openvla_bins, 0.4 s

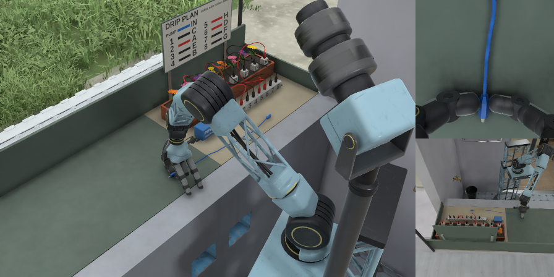R -136 149 1911, -8 80 60, 66 49 -56, 9, tips 0 -18 157, 30 124 157, 0 15 159, -30 124 158. Camera 2276, 0 -76 -65

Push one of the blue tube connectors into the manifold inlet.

128 128 128 128 128 128 0 128 136 125 128 123 131 128 117 121 128 120 133
